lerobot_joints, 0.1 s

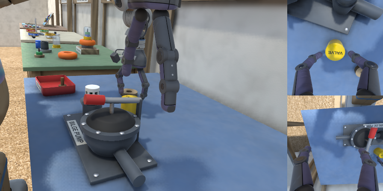R joints 150 28 -117 113 -73 46 80, 334 -227 221, 0 0 -100, 0 100 0, 126, tips 0 -74 146, 0 74 147. L joints 120 0 -124 77 -62 34 103, 451 111 70, 0 0 -100, -44 90 1, 70, tips 0 44 146, 0 -43 147. Torso joints 415. Base. Camera 211 -495 305, 40 85 -34, 91 -39 10
{"right_j1.pos": 149.7, "right_j2.pos": 27.9, "right_j3.pos": -117.1, "right_j4.pos": 113.4, "right_j5.pos": -73.2, "right_j6.pos": 45.9, "right_j7.pos": 80.3, "right_grip.pos": 100, "right_thumb_x.pos": 0.0, "right_thumb_y.pos": -74.4, "right_thumb_z.pos": 146.1, "right_index_x.pos": 0.0, "right_index_y.pos": 73.7, "right_index_z.pos": 146.7, "left_j1.pos": 120.0, "left_j2.pos": -0.2, "left_j3.pos": -124.4, "left_j4.pos": 76.9, "left_j5.pos": -62.5, "left_j6.pos": 33.9, "left_j7.pos": 103.0, "left_grip.pos": 56, "left_thumb_x.pos": 0.0, "left_thumb_y.pos": 43.8, "left_thumb_z.pos": 146.0, "left_index_x.pos": 0.0, "left_index_y.pos": -43.0, "left_index_z.pos": 146.7, "t1.pos": 414.7, "forward.pos": 0.0, "left.pos": 0.0, "turn_left.pos": 0.0}

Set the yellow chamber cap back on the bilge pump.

{"right_j1.pos": 149.7, "right_j2.pos": 27.9, "right_j3.pos": -117.0, "right_j4.pos": 113.4, "right_j5.pos": -73.2, "right_j6.pos": 45.9, "right_j7.pos": 80.3, "right_grip.pos": 100, "right_thumb_x.pos": 0.0, "right_thumb_y.pos": -74.4, "right_thumb_z.pos": 146.1, "right_index_x.pos": 0.0, "right_index_y.pos": 73.6, "right_index_z.pos": 146.7, "left_j1.pos": 118.4, "left_j2.pos": -0.4, "left_j3.pos": -126.3, "left_j4.pos": 77.8, "left_j5.pos": -59.4, "left_j6.pos": 32.2, "left_j7.pos": 104.6, "left_grip.pos": 56, "left_thumb_x.pos": 0.0, "left_thumb_y.pos": 44.8, "left_thumb_z.pos": 145.8, "left_index_x.pos": 0.0, "left_index_y.pos": -43.4, "left_index_z.pos": 146.7, "t1.pos": 414.7, "forward.pos": -0.1, "left.pos": 0.1, "turn_left.pos": 0.0}
